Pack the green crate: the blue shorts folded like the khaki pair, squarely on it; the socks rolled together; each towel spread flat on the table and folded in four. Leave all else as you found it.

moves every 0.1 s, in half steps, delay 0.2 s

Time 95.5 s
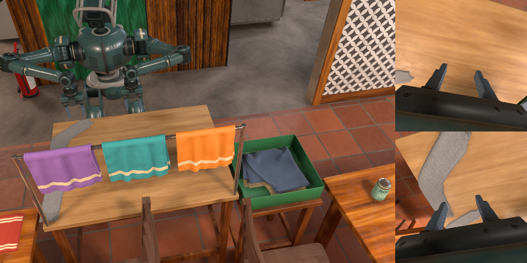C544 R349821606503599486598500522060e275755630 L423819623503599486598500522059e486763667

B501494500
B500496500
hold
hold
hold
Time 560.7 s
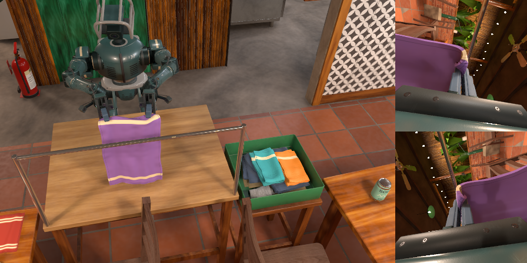C544 R415756526538500407500600500004e347778632 L455755535504500400500400500004e470776660

hold
hold
hold
hold
hold
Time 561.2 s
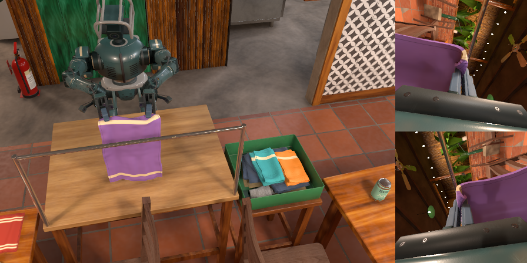C544 R415756526538500407500600500004e347778632 L455755535504500400500400500004e470776660

hold
hold
hold
hold
hold
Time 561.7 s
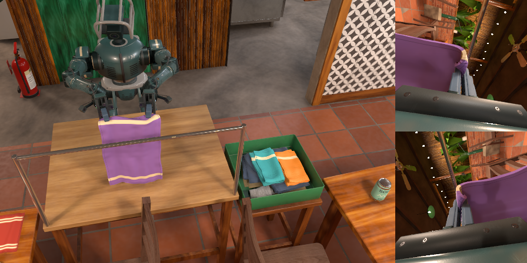C544 R415756526538500407500600500004e347778632 L455755535504500400500400500004e470776660

hold
hold
hold
hold
hold
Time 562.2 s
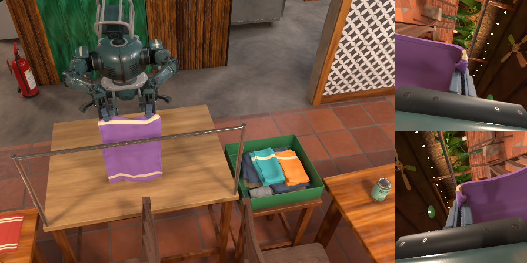C544 R415756526538500407500600500004e347778632 L455755535504500400500400500004e470776660

hold
hold
hold
hold
R496514512504500502500 L498514511503500500500
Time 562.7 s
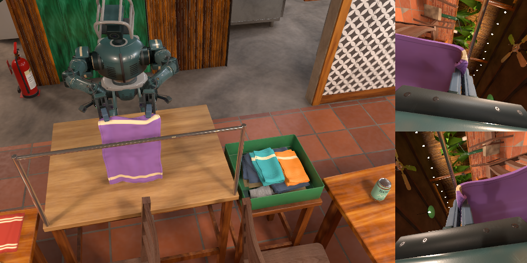C544 R415756526538500407500600500004e347778632 L455755535504500400500400500004e470776660

R494532526508500501500 L497528527508498501500e541492517
R491548543514498502500 L493544546514498502500e560488526
R486556556518498505500 L489554561519500503500
R484560567521500505500e432498504 L488558570522500504500
R485560569522500504500 L486558571523500506500
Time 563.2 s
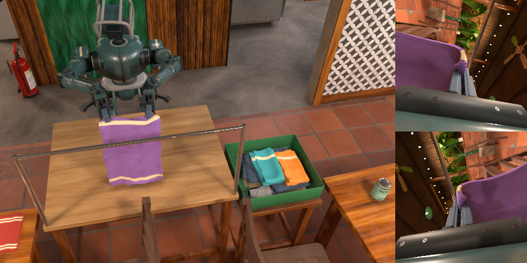C544 R413763533538507408499600507004e335780630 L454762542504507400501400493004e481774665

R485560569522500504500 L486560571523500506500
R485562569523500506500 L486560571522500504500
R485564566523500506500 L486562568522500504500e536496526
R485564566522500504500 L486562568522500504500e529494524
R485566566521500505500 L486562568522500504500
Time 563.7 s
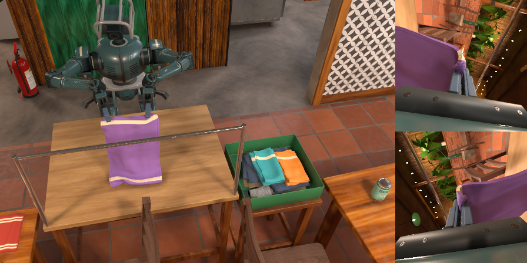C544 R409779551538526411494597525004e321780632 L450778560503526403505403475004e494774673

R485564566521500505500 L486564568522498504500
R486562568525502504500 L486562571523498506500
R486560571528502505500e479498508 L485560574526500506500
R485558574526500506500e477496509 L485558574528500505500
R483558573526500506500 L485556574528500505500
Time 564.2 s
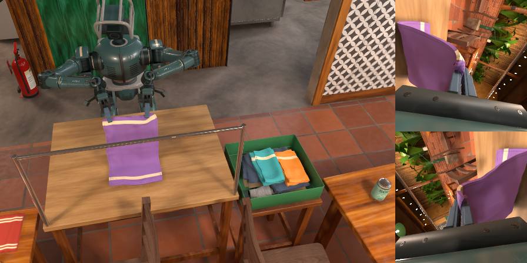C544 R405796569536544418491589544004e313782634 L446794578502544410510410457004e500775679

R484560572528500505500 L485558574528500505500
R486562571528500505500 L486560571528500505500e512500514
R486562568526500506500 L485562569526500506500
R485564566523500506500 L485564569525500504500
R487566565523500506500 L488566567523500506500
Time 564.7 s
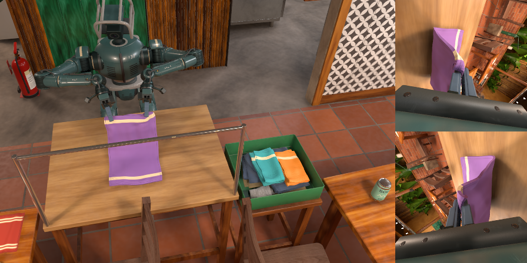C544 R401811588533563430486577563004e308784635 L442809597499564423514424437004e504776682

R486570564523500506500e490510502 L487568565523500506500
R486570564523500506500 L486568564522500504500
R486568564523500506500 L486568564522500504500
R486570564523500506500 L489568564522500504500
R487570562522500504500 L489568564522500504500e504514499
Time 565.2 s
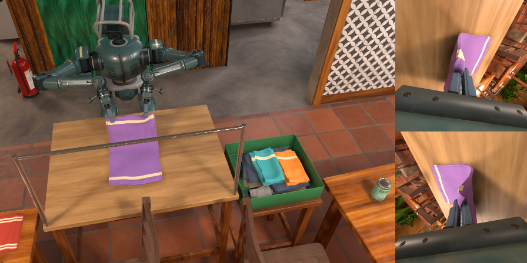C544 R397828605530578444483562577004e306788635 L438827614496578437517438423004e507780683

R487568562522500504500 L486568564522500504500
R486568564521500505500 L486566564522500504500
R486566564521500505500 L487566565521500505500
R487564562519500503500 L487562565519500503500
R489552554517500503500 L489550554517500503500
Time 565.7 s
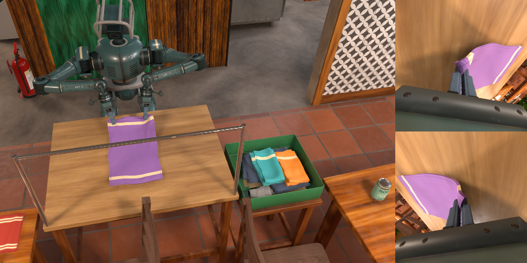C544 R393846621526588460481545587004e304795635 L434844630492588453519455413004e508786682

R491536540514500502500 L491536540514500502500
R495518521 L496518522
L499506508
R500500500 L500500500503500500500
R500500500
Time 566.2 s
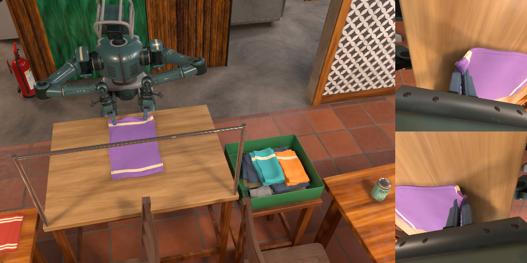C544 R391856631524592470480535592004e304799635 L432854641490592463520465408004e508789682

hold
hold
hold
R500500503508500501510 L500500503507500500510
R500498507515500504522e506490498 L497500507514500502522
R499496513522500504500 L495498513522500504500
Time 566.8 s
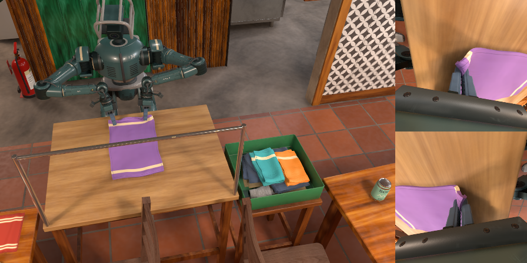C544 R391856632524592471480534592007e304799635 L432854641490593464520466408005e508789681

R499496520525500504523 L495496521525500504526e496490498
R497496524525500504500 L493494525522500504500
R496494525521500505519 L493494525519500503520
R495490521517500503500 L497492519515500504500
R498484514513500501503 L499484513513500505500
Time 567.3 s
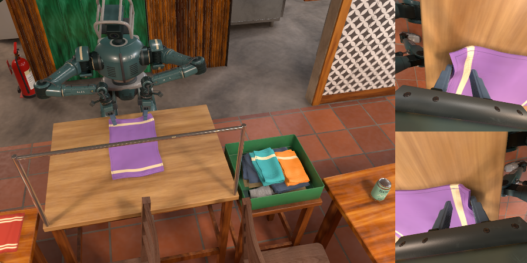C544 R391855636520597490479515597048e305798634 L431853645487597481521484404048e507788681

R499470506512500499500 L499468506511500505500
R500456500510500498500 L498454501509500506500
R500452497 L500454497506500505500
R500460497503500498500 L502462496
R500478497 L500478497501500502500
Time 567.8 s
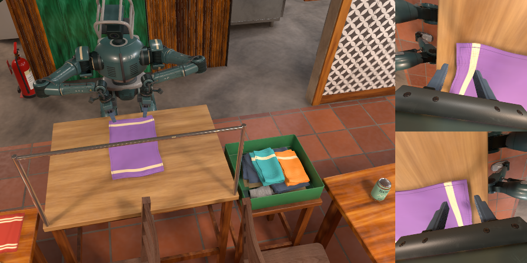C544 R390848638520598500479504598055e304795635 L430846648482598491522496402055e508786683

hold
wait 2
L500500500
R500500497 L500500497
R503500481501500502500 L506500481
R509498460 L511500460503500500500
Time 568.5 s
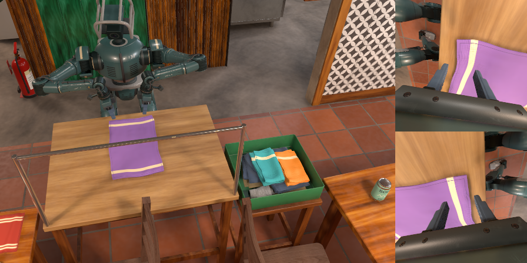C544 R390844638521598501479503598055e304794635 L430842647481598492522497402055e509785683

R515498434504500502500e522496490 L519498433504500499500e487500485
R517496415505500504500e532494487 L524498415506500498500e477500474
R517494403503500505500 L527498406505500497500e470502467
R517494403503500505500 L527498406506500498500e469506466
R519496404502500503500 L528498405506500498500e466508465
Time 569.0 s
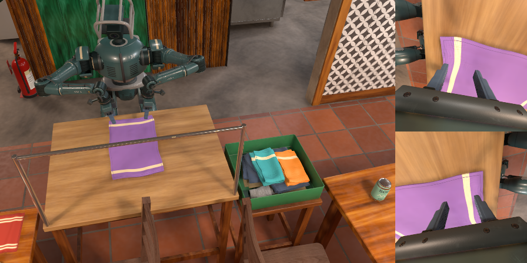C544 R393843623519598504479500598055e310794632 L435841632481598496522500402055e504786678

R519496404502500503500 L528498405503500498500e458508461
R519496401503500505500 L527498406503500498500e451508458
R519494401503500505500 L527498406505500497500e443510457
R520496403502500503500 L528498405505500497500e431508453
R518496407502500503500 L525498407503500498500
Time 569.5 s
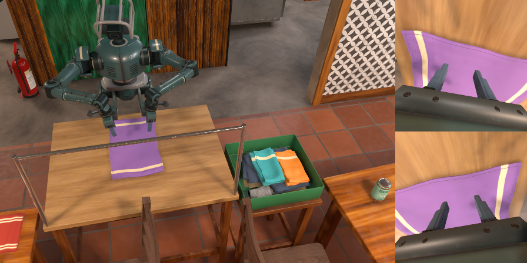C544 R398842597515599508478495598055e327793628 L442840607483599501522504402055e492788667

R515496424502500503500 L522498424503500498500
R512496443 L515498445
R505498469 L508498470
R502498489498500501500
hold
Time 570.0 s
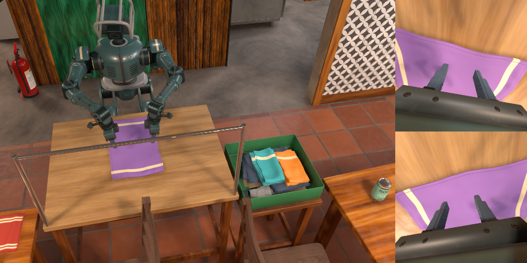C544 R403841578513599511478492597055e347793628 L448840588484599504521507403055e475791658

L500500500500500500500
L500500500
hold
hold
hold
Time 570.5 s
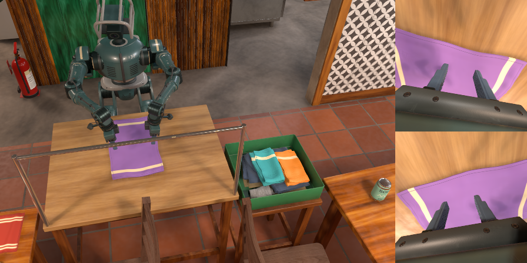C544 R403841577512599510478493597055e347793628 L448840587485599504521507403055e475791658

B504500500
B515500500
B531501500
B546501500
B555502500
B558502500
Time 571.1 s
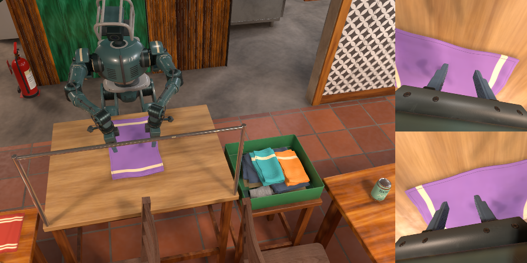C544 R405840567512599510478493597055e350793618 L451840577485599503521507403055e478791647

B555502499
B547501499
B534501500
B518500500
hold
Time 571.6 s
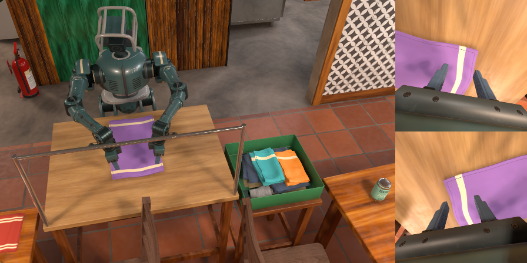C544 R412841541512599510478492597055e356793592 L458840551485599504521507403055e484791622

R500498503
hold
hold
hold
hold
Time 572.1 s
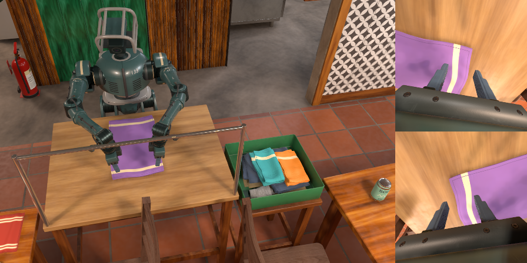C544 R412841540512599510478493597055e356793591 L458840550485599504521507403055e484791621

R502516496500500500497 L502516496500500500497
R503534493500500500495 L504534492500500500495
R504544492 L506544491
R503542493 L505542494
R502540496 L502538496
R500542497 L500540497502500499500
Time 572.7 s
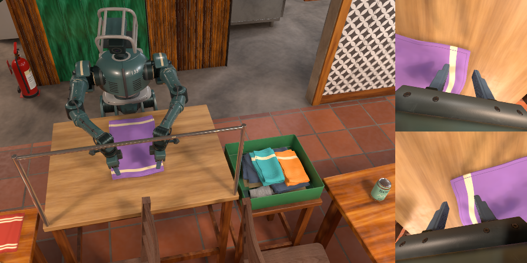C544 R412847539512599510478493597055e358797591 L459846549485599504521507403050e483795620

R502542499500500500496 L502538499
R500540500 L500536500500500500497
R500524500 L500522500500500500497
hold
R500500500 L500500500
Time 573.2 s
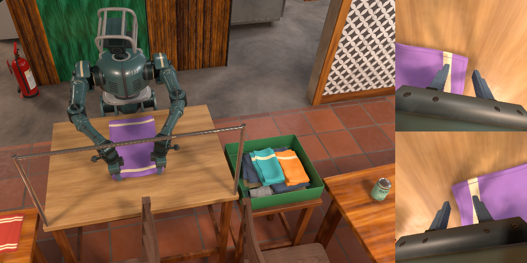C544 R413858539512599510479492597048e358803591 L459856548485599504521508403047e482800619

hold
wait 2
L500500500
R500502500 L500502500
R500504500 L500504500
R500506500 L498506501
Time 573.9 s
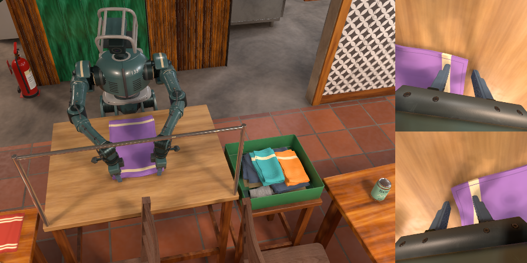C544 R413858539512599510479493597048e358803591 L459856548485599505521508403047e482800619

R500506500 L498506501
R501506502
L498508501
L498506501501500502500
hold
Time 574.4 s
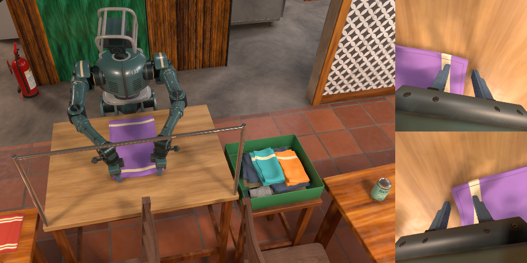C544 R413859539512599510479493597048e358803591 L459857548485599504521507403047e483800619

R501506502503500500500
hold
hold
R501508502502498499494 L498506501503500500495
R501508504 L498508504
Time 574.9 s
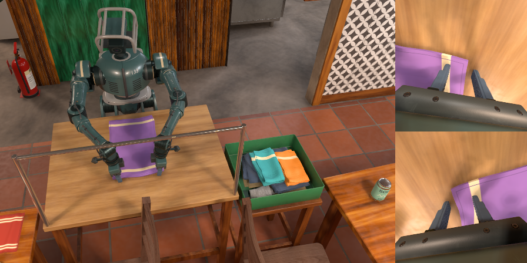C544 R413859539512599510479493597048e359803591 L459857548485599504521507403047e483800619

R500506507503500500491 L497506507503500500492
R498506511 L497506509
R500506510504500502494 L497506509504500502493
R498506511506500501500 L498506511506500501500
R499506508506500501491 L498504511506500501491
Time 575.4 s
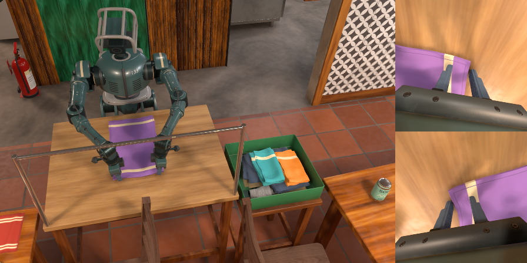C544 R412859540512599510478492597031e357803591 L459857549485599504522507403031e484800620

R498506511507500500500 L496506512507500503490
R497504509506500501494 L497504509507500503494
R499506508506500501500 L497504509508500501500
R499506508508500501495 L497504509508500501495
R499506508508500501500 L497506509508500501500
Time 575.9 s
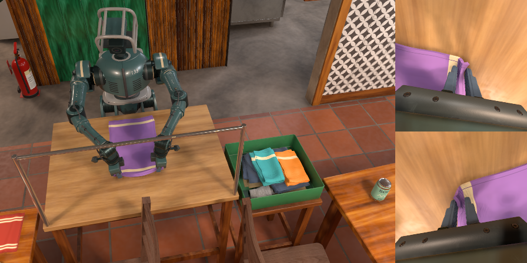C544 R412859541511598514478489597017e358803591 L458857551484598508522512403017e483801619

R499506508507500503497 L499506508507500503496
R499506508506500501500 L497506509506500501500
R499506508503500500497 L497506507503500500497
L497506507
R498508504
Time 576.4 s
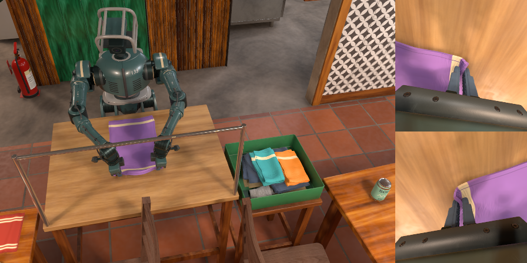C544 R412859543510598519478484596004e359804591 L458857553483598512521516404005e483801619

hold
R500506503
L500504500500500500490
L498506501
R498508501
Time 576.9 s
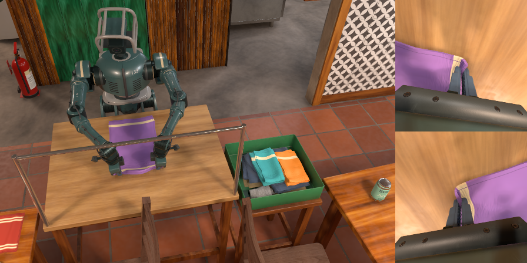C544 R412859544510598518478484596004e358804591 L458857553483598512521516404005e483801619

hold
L500506500
hold
R498506501
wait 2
R500508500
hold
R498508501501500502490
hold
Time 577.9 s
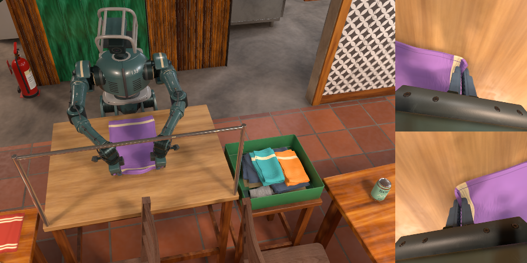C544 R412859544510598518478484596004e358804591 L458857553483598512521516404005e483801619

R500506500
hold
hold
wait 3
R498490504499500498500 L499488506
R495470511496502498500 L498470511498500501500
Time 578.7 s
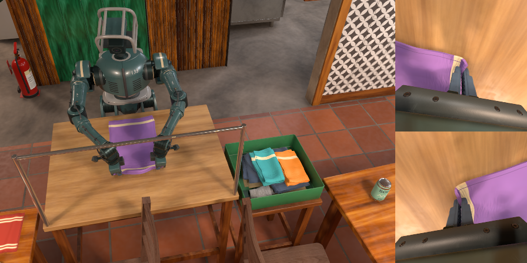C544 R412859544510598519478484596003e359804591 L458857553483598512521516404005e483801619

R493446522493502497500 L496444522494500499500
R492430535491500497500 L492430535492500499500
R489428547491500497500 L490428546489500498500
R487436555491500497500e430466505 L489436554489500498500e561458538
R486446564491500497500 L486444561489500498500e559462542
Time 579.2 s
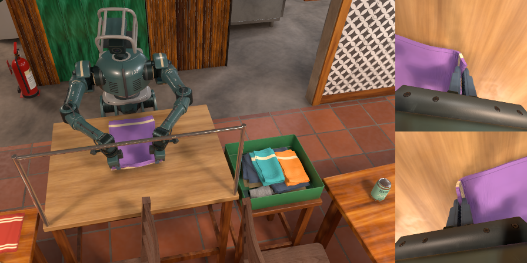C544 R410847549512598513479490597003e345798590 L456845559484598508521511403005e495794625

R485454566489500498500 L484452565489500498500e549464539
R487466558492500499500 L487466558491500497500e541480535
R489478544494500499500 L491478543493500497500e527486525
R494492523 L496490522497500500500
R499498508 L499498508
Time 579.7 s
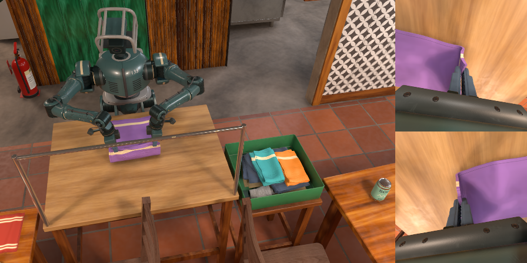C544 R406835565514599504479499598003e330792592 L452833574486599498522501402005e507786634

hold
hold
hold
R500502500
B496500500
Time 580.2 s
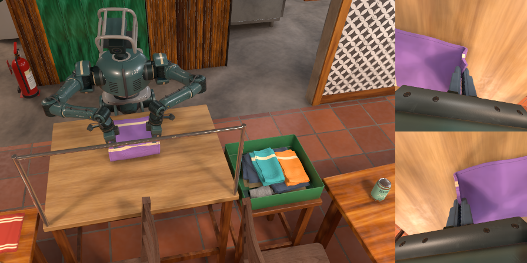C544 R406834567514599504479499598003e330792593 L452832576486599498522501402005e507786635

B485501500
B468501500
B454502500
R498496504497500500500 B448502500
B450503500
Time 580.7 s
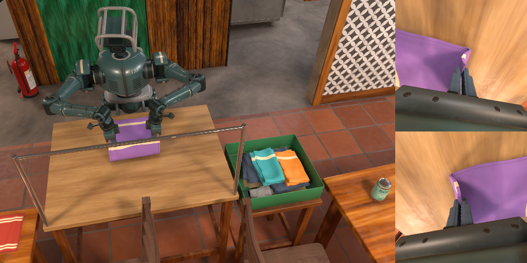C544 R405835575514599504479499598003e328792604 L451833584486599498522501402005e505786646

B460502501
R502502499 B475501501
hold
hold
hold
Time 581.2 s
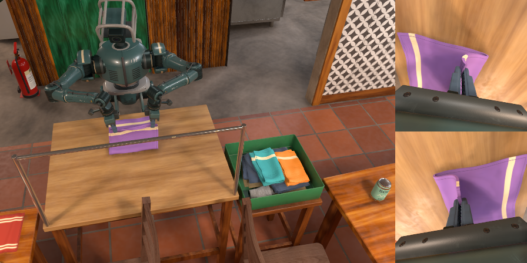C544 R401834595514599503479500598003e325792621 L447832605486599497522500402005e502786664

hold
hold
hold
hold
hold
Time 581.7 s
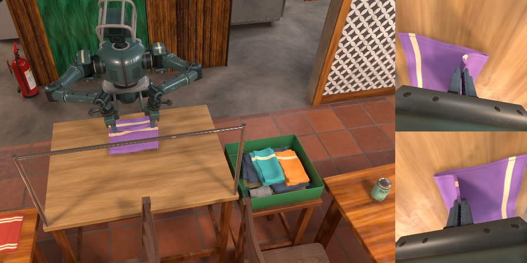C544 R401834594514599503479500598003e325792620 L447833604486599498522501402005e502786663

hold
hold
hold
hold
hold
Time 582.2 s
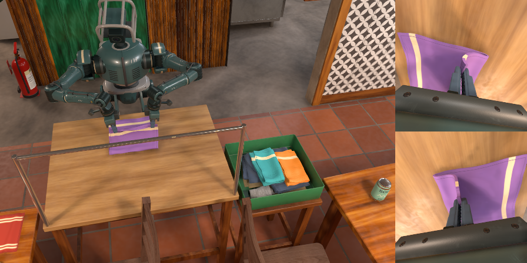C544 R401834595514599503479500598003e325792620 L447833604486599498522501402005e502786663

R496500515497500500500 L496500515497500500500
R488502532 L490502534494500499500
R482506551494500499500 L482506554492500499500
R480512565492500499500 L479512564492500499500
R479518571489500498500 L479518571491500497500
